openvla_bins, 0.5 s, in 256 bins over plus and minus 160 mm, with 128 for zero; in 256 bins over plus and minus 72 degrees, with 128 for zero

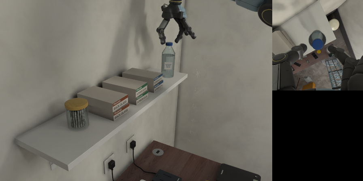R 177 -264 1200, -5 86 51, 90 -18 40, 60, tips 0 -43 176, 30 124 157, 0 40 178, -30 125 157. Camera 982, 0 -92 -39

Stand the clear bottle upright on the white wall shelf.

174 108 87 128 128 127 100 128 128 128 128 128 128 128 128 128 128 128 128
